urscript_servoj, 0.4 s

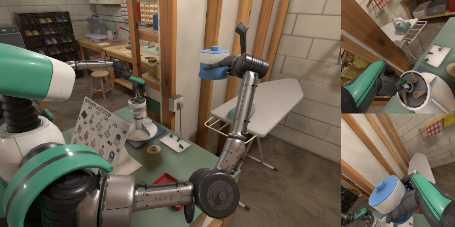R joints 81 39 -31 78 88 -66 58, 624 -152 523, 8 93 -37, 100 -9 -1, 91, tips 14 -11 123, 20 96 126, 3 95 126, -13 93 122, -28 94 107. L joints 121 56 -123 76 113 -47 -10, 619 337 238, -1 0 -100, -93 38 0, 0, tips 16 -37 125, 16 -58 126, 6 -44 68, -10 -42 60, -22 -40 54. Torso joints 292. Base. Camera -12 -541 738, 61 61 -50, 71 -71 0
servoj([1.4109, 0.6810, -0.5432, 1.3590, 1.5308, -1.1523, 1.0154]) # right
rq_move(13) # right
set_thumb([0.014, -0.011, 0.123]) # right
set_index([0.020, 0.096, 0.126]) # right
set_middle([0.003, 0.095, 0.126]) # right
set_ring([-0.013, 0.093, 0.122]) # right
set_little([-0.028, 0.094, 0.107]) # right
servoj([2.1051, 0.9696, -2.1404, 1.3180, 1.9727, -0.8277, -0.1749]) # left
rq_move(255) # left
set_thumb([0.016, -0.037, 0.125]) # left
set_index([0.016, -0.058, 0.126]) # left
set_middle([0.006, -0.044, 0.068]) # left
set_ring([-0.010, -0.042, 0.060]) # left
set_little([-0.022, -0.040, 0.054]) # left
set_torso([0.292])
set_base([0.000, 0.000, 0.0000])

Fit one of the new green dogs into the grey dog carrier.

rq_move(53) # right
set_thumb([0.015, 0.024, 0.127]) # right
set_index([0.020, 0.076, 0.127]) # right
set_middle([0.005, 0.083, 0.126]) # right
set_ring([-0.013, 0.090, 0.123]) # right
set_little([-0.028, 0.095, 0.107]) # right
servoj([2.0936, 0.9701, -2.1396, 1.3186, 1.9695, -0.8174, -0.1755]) # left
rq_move(254) # left
set_thumb([0.015, -0.035, 0.125]) # left
set_index([0.016, -0.059, 0.126]) # left
set_little([-0.021, -0.041, 0.054]) # left
set_base([0.000, 0.000, -0.0001])
